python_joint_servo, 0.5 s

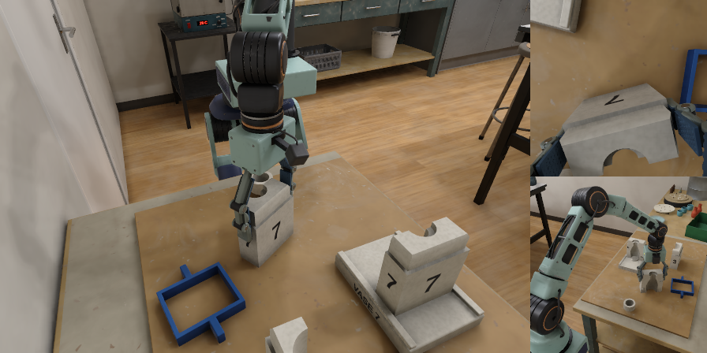R joints 0 45 -24 86 21 53 116, 574 -156 893, 1 0 -100, 55 -83 1, 110. Torso joints 345. Base. Camera 1015 -287 1308, -78 23 -58, 31 95 -4
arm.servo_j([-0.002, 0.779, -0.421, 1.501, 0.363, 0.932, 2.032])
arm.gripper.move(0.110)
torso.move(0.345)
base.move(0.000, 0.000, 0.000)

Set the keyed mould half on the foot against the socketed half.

arm.servo_j([0.017, 0.711, -0.332, 1.386, 0.245, 1.082, 1.789])
arm.gripper.move(0.098)
